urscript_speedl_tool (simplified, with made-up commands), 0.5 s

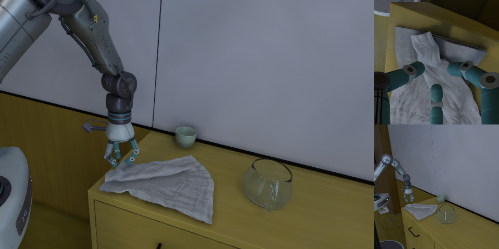R -149 373 525, 1 100 1, 46 -1 89, 30, tips 0 -23 121, 18 11 121, -18 10 121. Camera 1180, 5 41 91, 99 -13 0

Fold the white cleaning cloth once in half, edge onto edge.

speedl(in_tool([-0.103, 0.162, -0.045, -0.07, -0.04, -0.53]), a=5)
rq_move(176)
set_thumb([0.000, -0.010, 0.004])
set_index([0.011, 0.007, 0.005])
set_middle([-0.012, 0.006, 0.005])
